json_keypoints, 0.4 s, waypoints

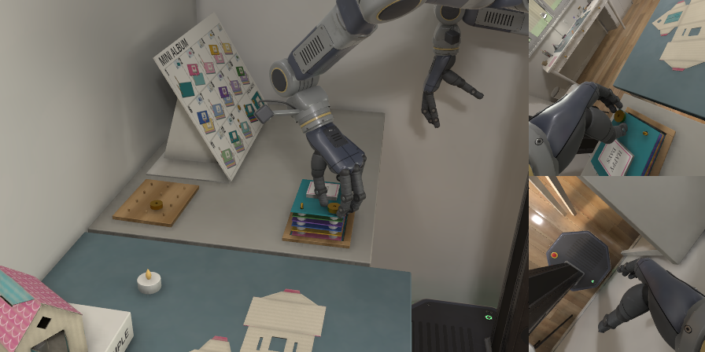R 103 -169 878, -65 4 -76, 76 7 -64, 96, tips 15 -12 123, 21 106 124, 4 106 125, -13 107 122, -28 104 102. L 344 335 871, -2 1 -100, 82 -57 -2, 29, tips 16 -26 124, 24 -70 126, 6 -69 125, -10 -41 59, -22 -40 54. Base. Camera 273 1249 1401, 19 -87 -46, -98 -21 0
{"right": {"points": [180.4, -173.9, 969.5, 58.5, -172.9, 915.5, 146.9, -164.5, 840.9], "thumb": [14.9, -12.0, 123.1], "index": [21.1, 105.7, 124.2], "middle": [3.9, 106.3, 125.3], "ring": [-12.5, 106.7, 121.6], "little": [-28.2, 104.4, 102.2]}, "left": {"points": [346.0, 332.9, 991.2, 364.0, 320.5, 870.7, 323.6, 348.6, 871.8], "thumb": [15.5, -25.5, 124.1], "index": [23.6, -70.2, 125.7], "middle": [5.9, -69.4, 125.2], "ring": [-10.0, -41.5, 59.1], "little": [-21.5, -40.0, 53.8]}, "base": [0.0, 0.0, 0.000]}

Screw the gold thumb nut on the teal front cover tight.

{"right": {"points": [179.1, -173.1, 969.9, 57.7, -172.2, 915.0, 146.6, -164.0, 841.0]}, "left": {"points": [346.0, 333.9, 992.9, 366.0, 324.3, 872.3, 320.7, 345.9, 873.5], "thumb": [15.7, -25.4, 124.1], "index": [23.9, -69.6, 125.7], "middle": [6.1, -69.8, 125.2], "ring": [-10.0, -41.2, 64.0], "little": [-21.5, -39.8, 56.6]}, "base": [-0.5, 0.0, 0.000]}
